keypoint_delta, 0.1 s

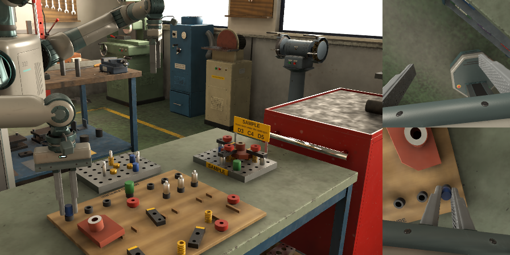R -307 498 870, 0 100 0, -95 0 -31, 19. L -153 267 1674, 0 100 0, -4 0 -100, 128. Base. Camera 540, 0 31 95, 100 -1 0

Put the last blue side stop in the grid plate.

R500483500491501497509501503 L500500500500500500500500500 B500500500
